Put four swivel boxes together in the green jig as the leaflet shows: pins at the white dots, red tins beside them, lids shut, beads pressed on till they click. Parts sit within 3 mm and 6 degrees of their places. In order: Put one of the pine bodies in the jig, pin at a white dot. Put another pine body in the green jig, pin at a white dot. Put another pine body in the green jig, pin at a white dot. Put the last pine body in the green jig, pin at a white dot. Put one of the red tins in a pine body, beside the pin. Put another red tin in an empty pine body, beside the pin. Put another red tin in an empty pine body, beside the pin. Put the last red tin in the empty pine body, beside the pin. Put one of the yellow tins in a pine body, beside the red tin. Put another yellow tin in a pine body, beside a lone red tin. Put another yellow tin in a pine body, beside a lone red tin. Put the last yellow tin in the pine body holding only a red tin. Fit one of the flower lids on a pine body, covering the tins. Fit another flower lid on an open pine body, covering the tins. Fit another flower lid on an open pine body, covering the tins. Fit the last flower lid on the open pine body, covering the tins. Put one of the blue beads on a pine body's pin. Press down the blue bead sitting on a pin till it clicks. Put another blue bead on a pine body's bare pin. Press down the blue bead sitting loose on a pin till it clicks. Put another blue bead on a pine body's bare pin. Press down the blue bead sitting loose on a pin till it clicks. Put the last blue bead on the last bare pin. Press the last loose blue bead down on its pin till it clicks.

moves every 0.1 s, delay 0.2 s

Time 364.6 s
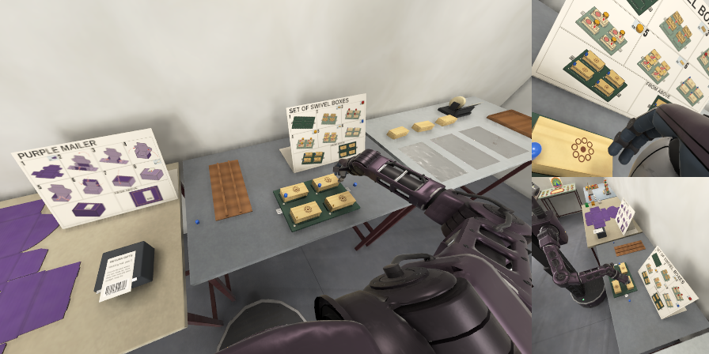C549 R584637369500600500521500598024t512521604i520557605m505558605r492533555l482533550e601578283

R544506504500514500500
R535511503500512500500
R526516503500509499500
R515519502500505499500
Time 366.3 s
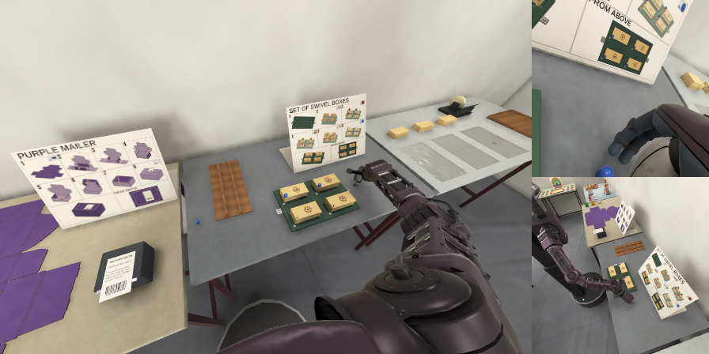C549 R604658376500600500543500590024t512521604i520557605m505558605r492533555l482533550e589592291

hold
Rt500505500i500495500m500495500
Rt500509500m500491500
Rt500504500i500495500m500496500
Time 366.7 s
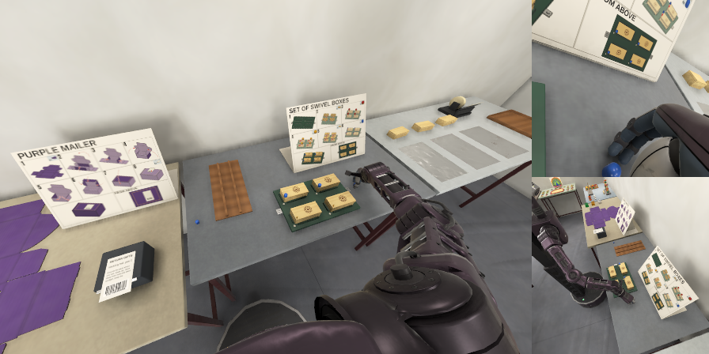C549 R604659376500600500543500590024t512521604i520557605m505558605r492533555l482533550e588592291

Rt500503500i500495500m500495500
Rt500503500
hold
Rt501501500m500500499
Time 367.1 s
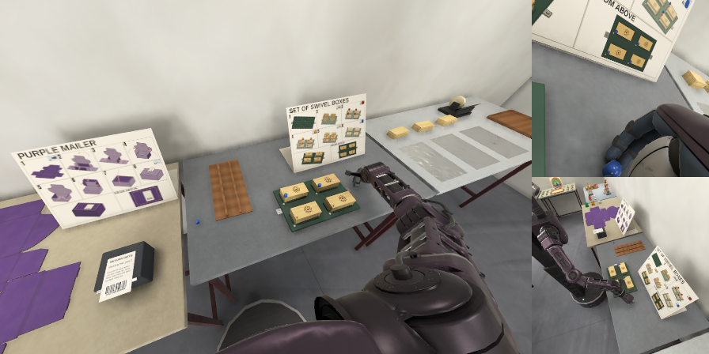C549 R604659376500600500543500590011t512527604i520550605m505551605r492533555l482533550e588592291

Rt501505498i499497498m500498498r500501499l500500498
Rt501506498i499497499r500500497l501500498
Rt500507498i499496499m500496499
Rr500500498l501500498
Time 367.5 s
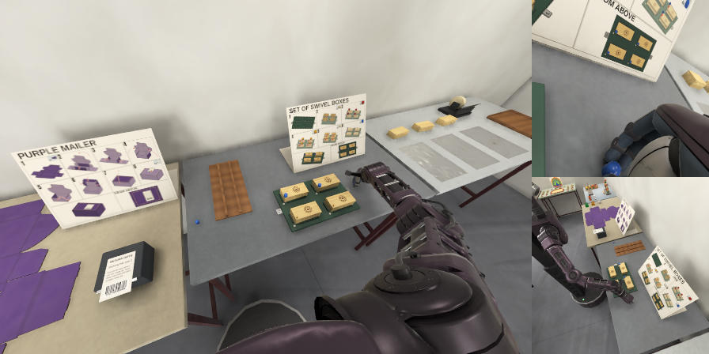C549 R604659376500600500543500590009t513528604i520549605m505550604r492534554l482533549e588592291

Rr500500498l500500498
Rr500500498l500500498
R499497499r500500498l500500498
R499486499
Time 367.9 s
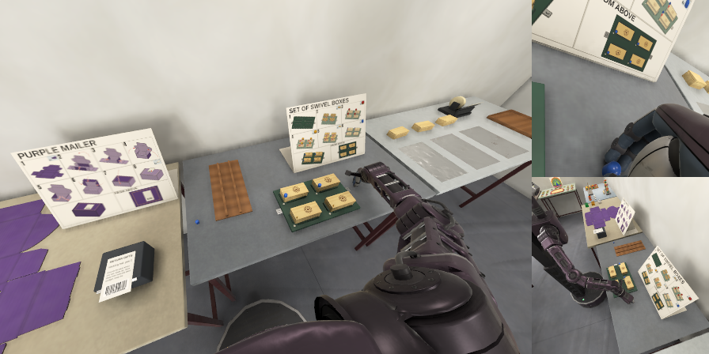C549 R604659376500600500543500590008t512528604i520549605m506549605r492533551l482533547e588592291

R499474498e515484496
R494462494499498500500r500501499l500501499
R488456487499495500500
R477462475500490500500
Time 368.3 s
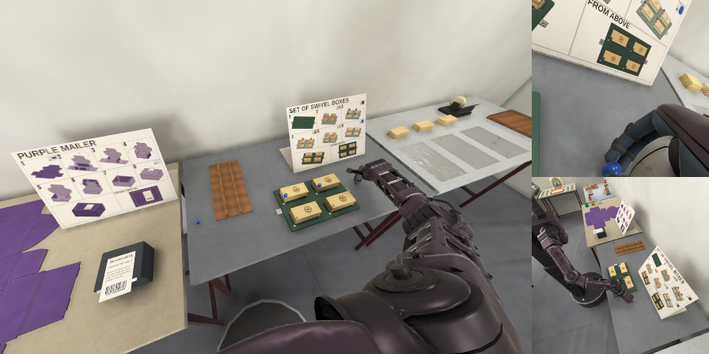C549 R604652376500600500543500590008t512528604i520548605m506549605r492533550l482533545e594586289

R466472464500485500500
R459485458500482501500r500501499l500501499
R456495456499481501500
R457500457498482501500
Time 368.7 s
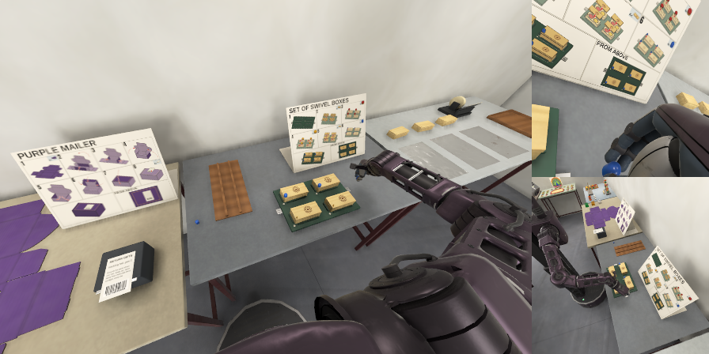C549 R593637365501600501527499596008t512528604i520548605m506549605r492534549l482534545e606569280

R462502460498484501500
R467505465499486501500
R474508472499489501500
R481512480499492501500
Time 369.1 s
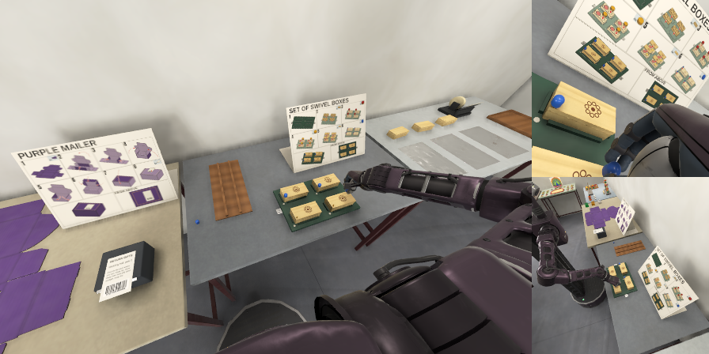C549 R577637348501600500503500600008t512528604i520548605m506549605r492535548l482535544e608554279

R488514488500495501500
R493510494500497501500
hold
hold
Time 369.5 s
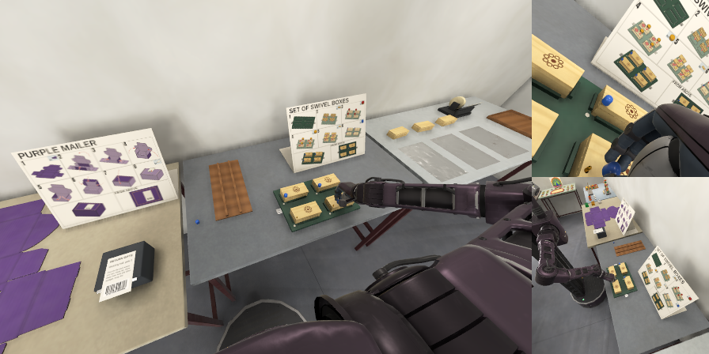C549 R570643341500600500493500600008t512528604i520548605m506549605r492535548l482535544e608557279

hold
R497500501
R494502502
R493503503
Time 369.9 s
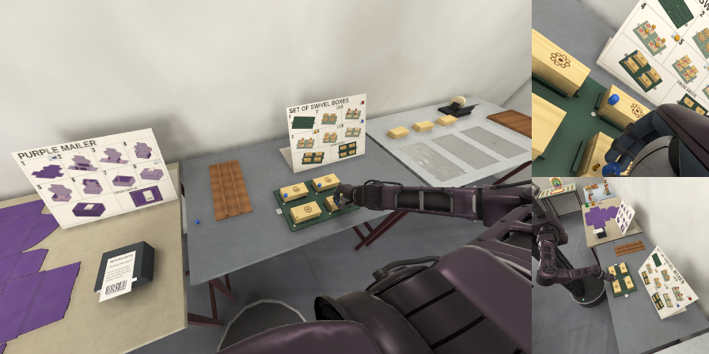C549 R569643341500600500492500600008t512528604i520548605m506549605r492535548l482535544e608558279

R495503502501500500500
R497503501
R499504500
R499505500
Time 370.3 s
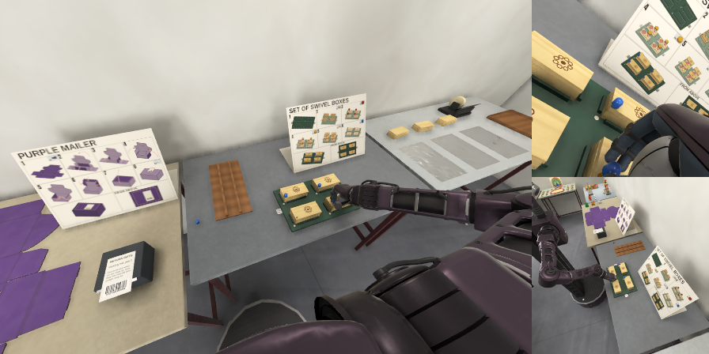C549 R567645342500600501492499600008t512528604i520548605m506549605r492535548l482535544e608562278

R499505499
hold
hold
R499500500
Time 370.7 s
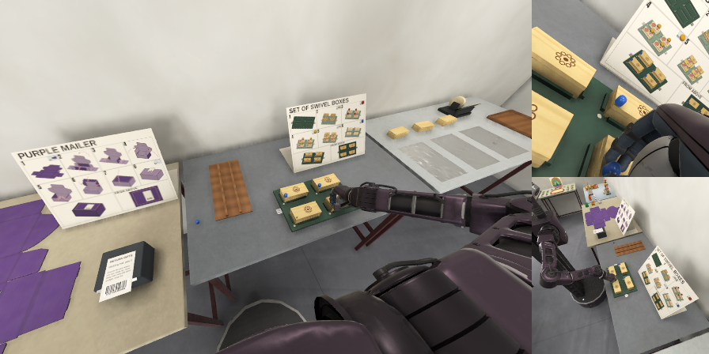C549 R567646342500600501492499600008t512528604i520548605m506549605r492535548l482535544e608564278

hold
hold
R499501500
R499503500t500505499i500498500m500498500
Rt500502500i500499500m500499500
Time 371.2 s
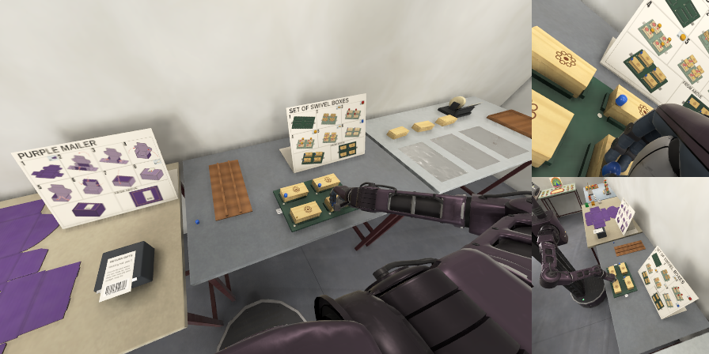C549 R567646342500600501492499600008t512528604i520548605m506549605r492535548l482535544e608565278

Rt500499500i500501500m500501500
Rt500497500i500503500m500503500
Rt500496500i500505500m500504500
hold
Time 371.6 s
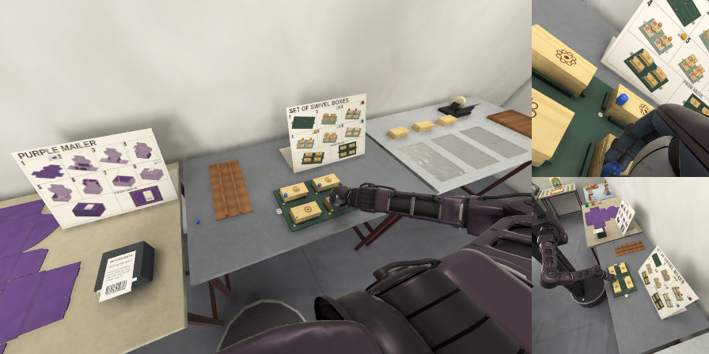C549 R567647342500600501492499600010t512527604i520549606m506550605r492535548l482535544e608565277

Ri500504500m500503500r500500502l500500501
Rr500500503l501498503
Rr500499503
Rl500499502
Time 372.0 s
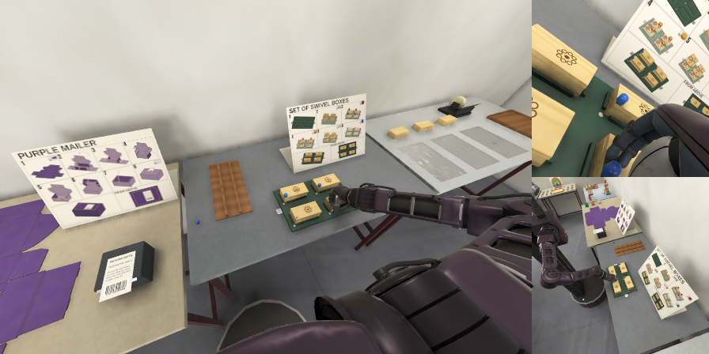C549 R567647342500600501492499600019t512524604i520555606m506555605r492535550l482534545e608566277

Rr500500502l500500501
Rr500500502l500500501
Rl500500501
Rr500500502l500500501
Rl500500501
R499499499l500500501
R499495499r500499501l500500501
R500491499l500500501
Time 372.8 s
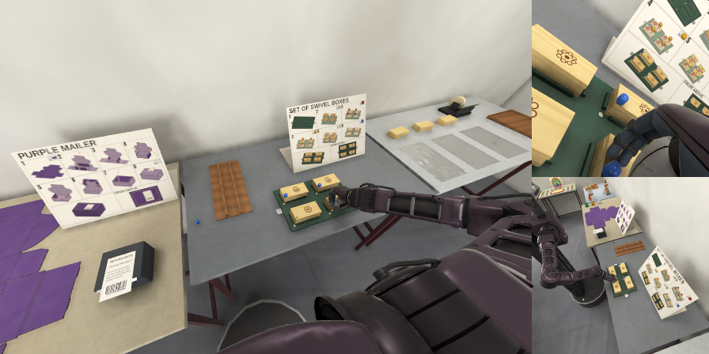C549 R567647342500600501492499600019t512524604i520555606m506555605r492534554l482533548e608565277

R502490497499500500500
R503491494
R503494492
R504497492
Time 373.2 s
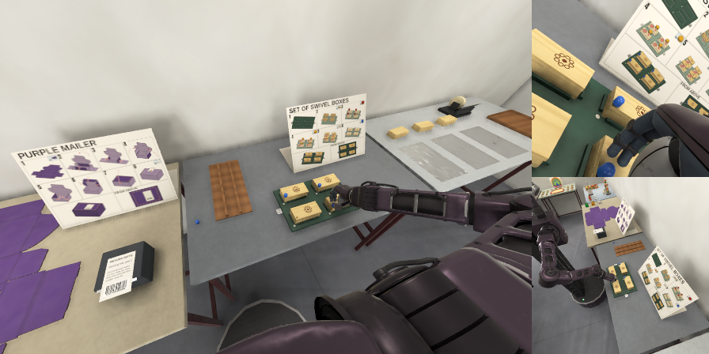C549 R568644341500600500492500600019t512524604i520555606m506555605r492533555l482533549e608559278

R503501494
R500503498
R499505499
R499506500
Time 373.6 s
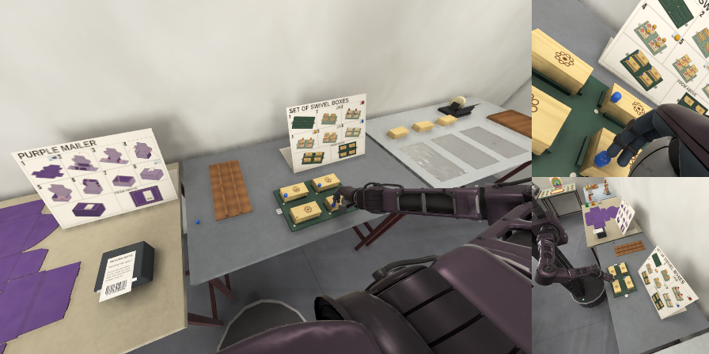C549 R569644338500600500492500600019t512524604i520555606m506555605r492533555l482533549e608556279

R499509499
R500511499
R500510498i500503501
hold
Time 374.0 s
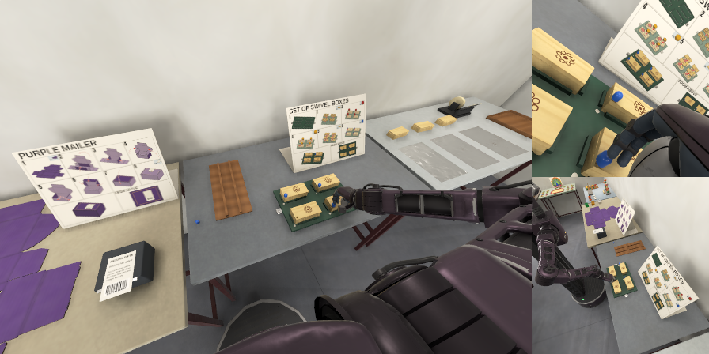C549 R569645339499600501492499600018t512524604i520553605m506555605r492533555l482533549e608558279

R500505497i500505501
R500501497i501505502
R500498498
R500495500i501504501
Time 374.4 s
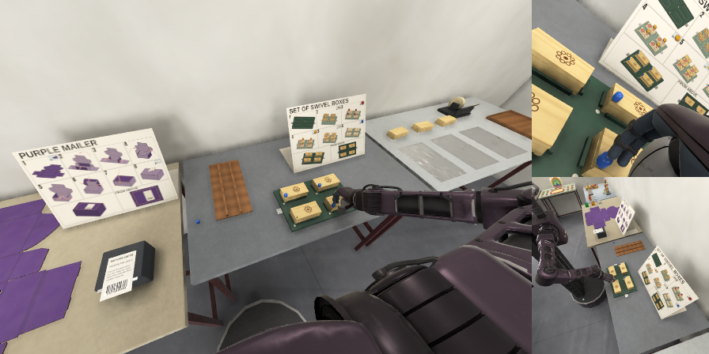C549 R569644339499600501492499600019t512523604i519554604m506555605r492533555l482533549e608557279

R497495503
R494498506i500499500
R494503507
R495507507i500497500
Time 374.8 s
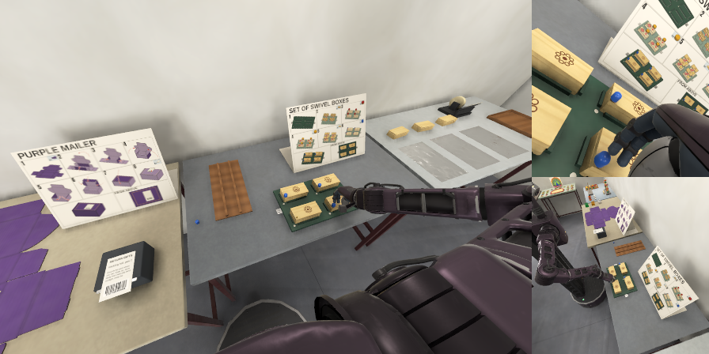C549 R569643339500600500492500600021t512523604i520558606m506555605r492533555l482533549e608557279

R496509504
R497510502
hold
R499502500
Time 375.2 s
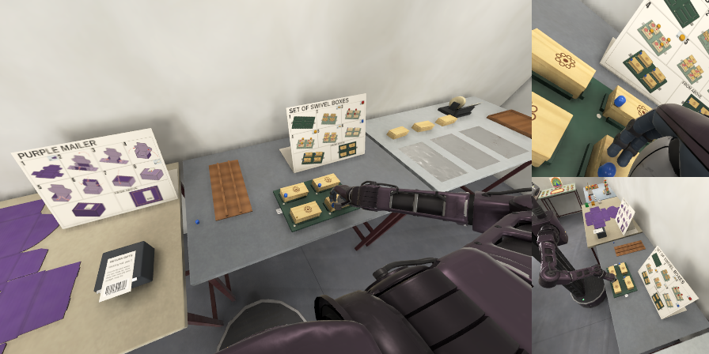C549 R567647342499600500492500600019t512523604i520555606m506555605r492533555l482533549e608565277

R499500499
Rt501505500i500493500m500495500
hold
Rm500495500
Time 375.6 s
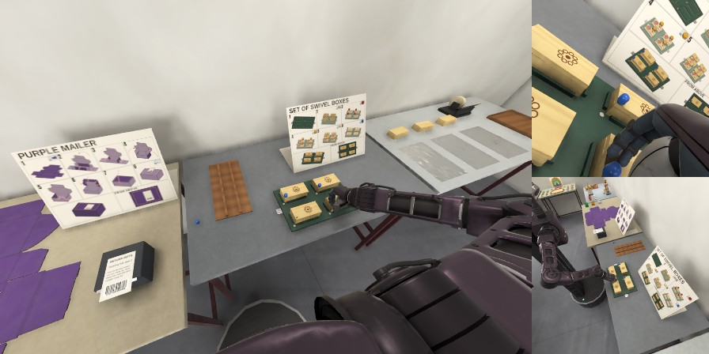C549 R567647342500600500492500600019t512524604i520555606m506555605r492533555l482533549e608566277

Ri499497499m500499499
Rt500505498i499496498m499497498r500500499
Rt501507497r500500497l501500498
Rt501508497i499496498m500496498
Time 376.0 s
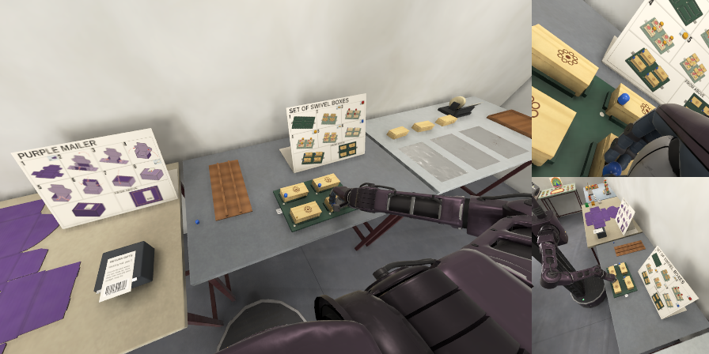C549 R567647342500600500492500600010t513528605i520549606m506551605r492533555l482533549e608566277

Rt501508498
Ri499496499m500496499r500500498l500500498
Rt500508498r500500498
Rt500509497i499495498m499495498r500500498l500500498
R499499500i499494498m500494498r500500498l500501498
R500497500t501510497r499500498
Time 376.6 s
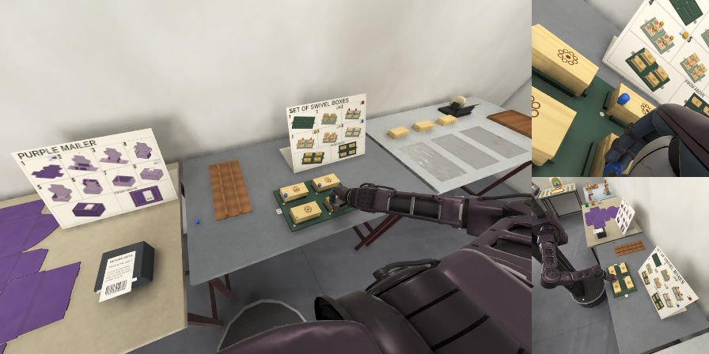C549 R567647342500600500492500600007t513529604i520548605m505551605r492533551l482533546e608566277

R500496500l500501498
Rm499494497r500501498
Rt501511496m499493497
Rr500501499l500501499
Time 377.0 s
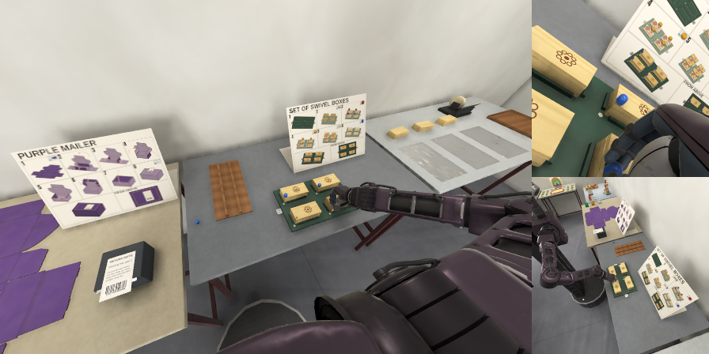C549 R567646342500600500492500600006t513530604i520547605m505550605r492534548l482534543e608565278

Rr500501499
R499500499
R499502499
R499503500t500505498i499497499m500496498
Rt500499500i500499500m500499500
Rt500498500i500502500m500502500
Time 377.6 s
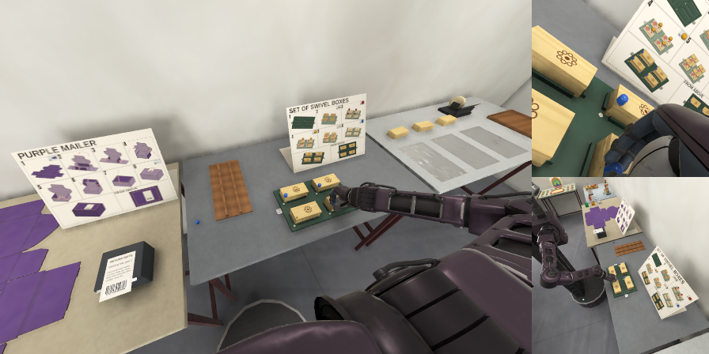C549 R567647342500600500492500600006t513530604i520547605m505550605r492535547l482535543e608566277

Rt500497500i500505500m500505500
Rt500497500
hold
Ri500504500r500498502l500499503
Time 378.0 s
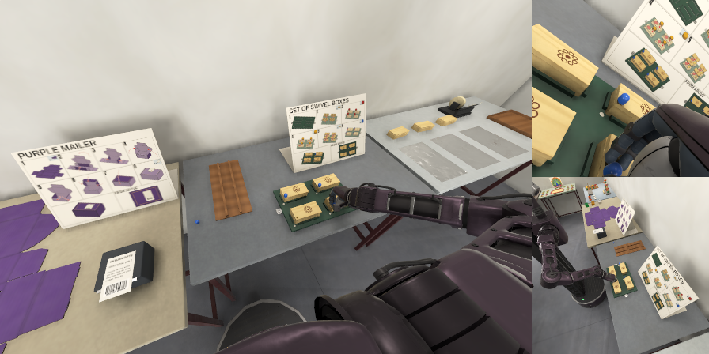C549 R567647342500600500492500600013t512527604i520550605m505554605r492535547l482535543e608566277

Rt500498500r500499505l500499502
Rr500499504l500498505
Rr500500503l500500503
Rr500501503
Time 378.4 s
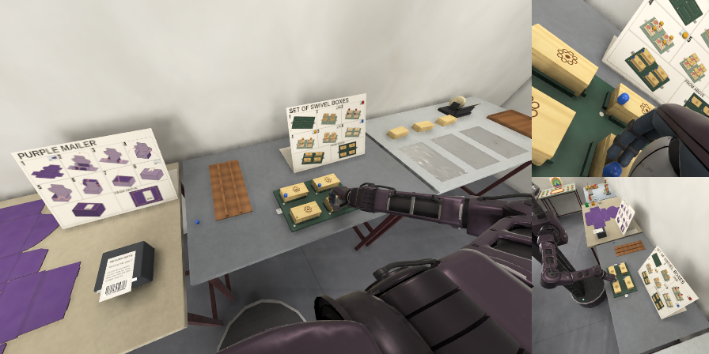C549 R567647342500600500492500600018t512524604i520555605m505555605r492533550l482534545e608566277

Rr500501503l500500501
Rr500500503l501499502
R499493499
R498483499
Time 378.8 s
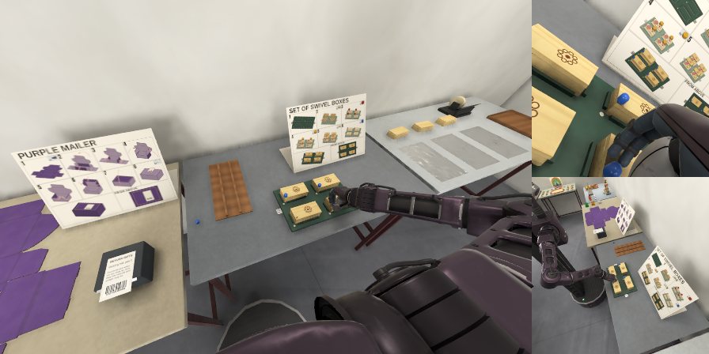C549 R567647342500600500492500600019t512524604i520555605m505555605r492534554l482534548e608566277

R490477499500498499500t500497500i500503500m501502500
R475478498500494499500
R460484497500491500500
R448491496500488501500m500501500
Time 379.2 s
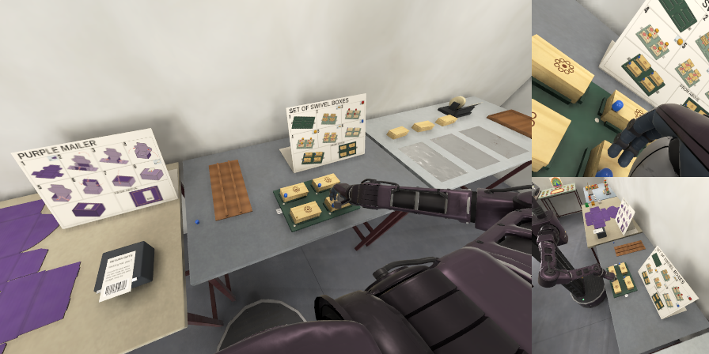C549 R564640341500600500490500599022t512522604i520556605m505556605r492534555l482533550e608561279

R443497495500487500500
R440499495500486500500
R438499496500485500500
R438500496500485500500
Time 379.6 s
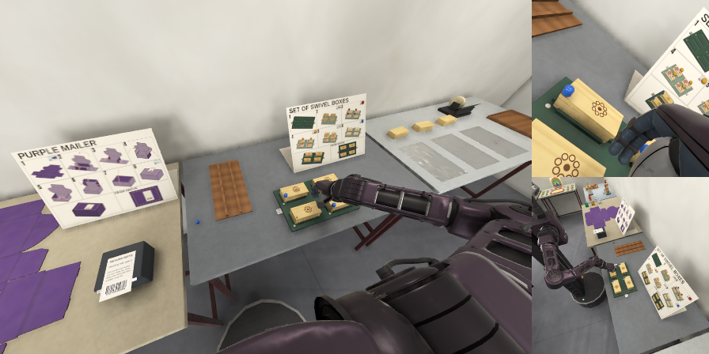C549 R543637340500600500473500596024t512521604i520558605m506558605r492534555l482533550e602581280

R439500495500486500500
R440500495500486500500
R440499495500486501500
R440499495500486501500
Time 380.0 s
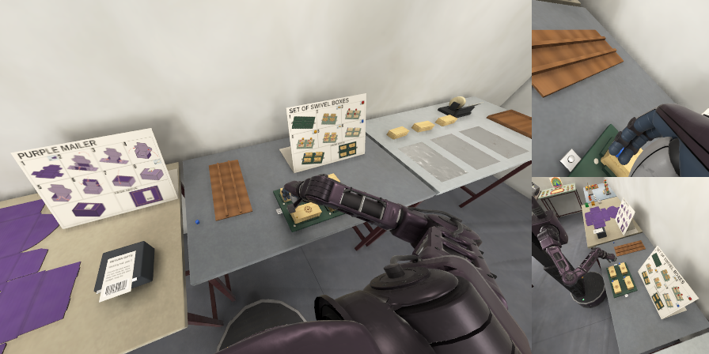C549 R514637338501600500450500587024t512521604i520558605m505558605r492534555l482533550e586598288

R439500495500486500500e455515522
R439500494500486500500e456505526
R440499494500486500500e457501524
R440499495500486501500e454502519
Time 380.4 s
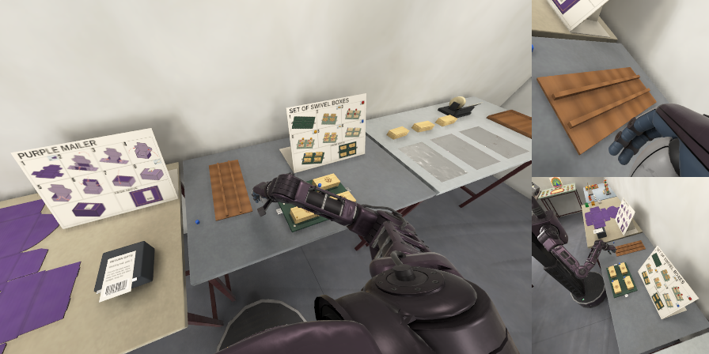C549 R491637336501600500435501576024t512521604i520558605m505558605r492534555l482533550e567605298

R439500495500486501500
R441500495501486500500
R444501495501487500500
R449503495500488501500
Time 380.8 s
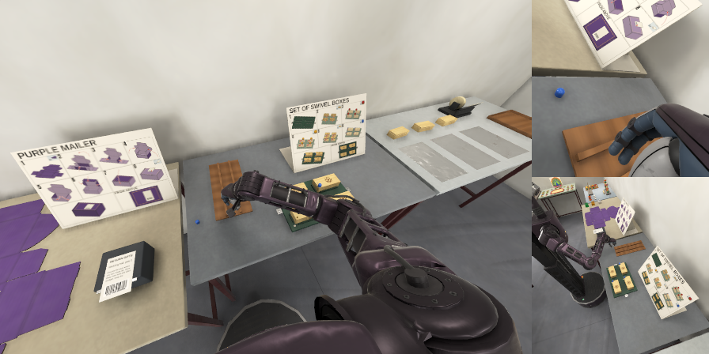C549 R466637334501600500421501561024t512521604i520558605m505558605r492534555l482533550e546605305

R456508495500490501500
R466514497500492501500
R476519498500495501500
R487520498500497501500
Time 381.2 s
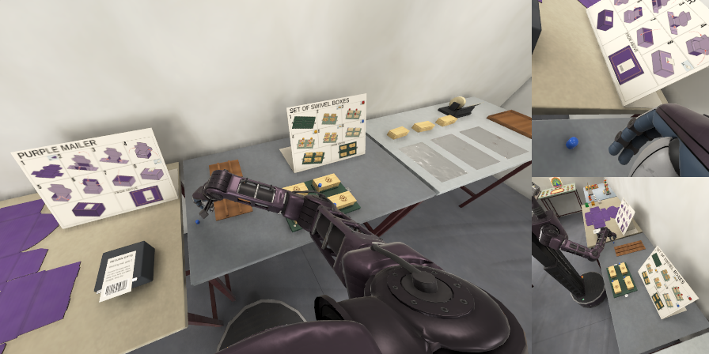C549 R445640332501600500412501547024t512521604i520558605m505558605r492534555l482533550e529604306

R495516498
R499508499
hold
hold
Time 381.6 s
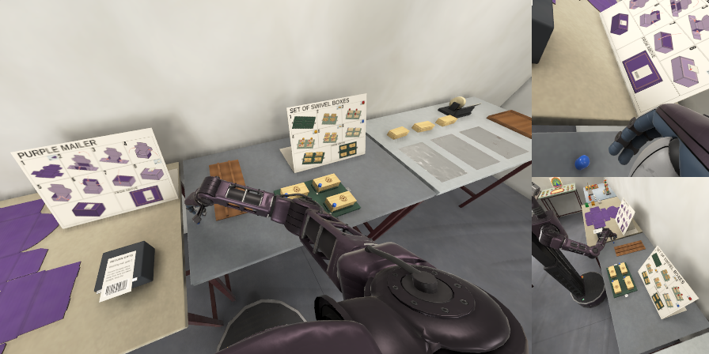C549 R440647332500600500410500543024t512521604i520558605m505558605r492534555l482533550e526605304

hold
hold
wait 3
R492508496
R485516494
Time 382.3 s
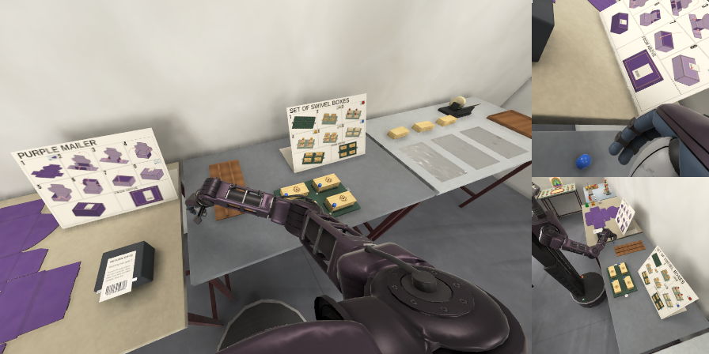C549 R440647332500600500410500543024t512521604i520558605m505558605r492534555l482533550e526605304

R486521494501500500500
R492521496
R497517497
R499513499
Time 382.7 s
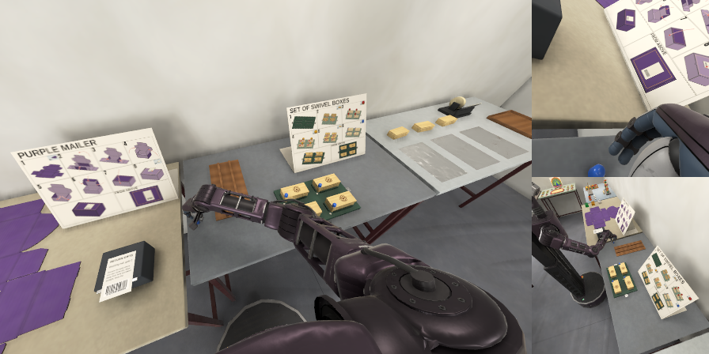C549 R436655330500600500410500543024t512521604i520558605m505558605r492534555l482533550e521607301

R499508499
hold
hold
Rt500504500i500495500m500495500
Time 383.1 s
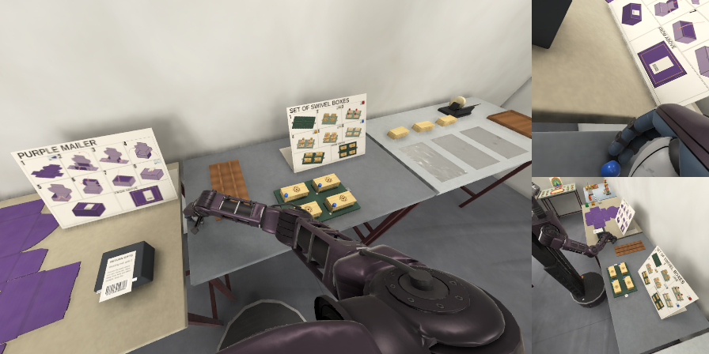C549 R435659330500600500410500543024t512521604i520558605m505558605r492534555l482533550e520608300

Rt500509500i500491500
Ri500495500m500495500
Rt500503500i500496500m500495500
Rt500502500i500497500m500496500
Rt501501500i500499500m500499500
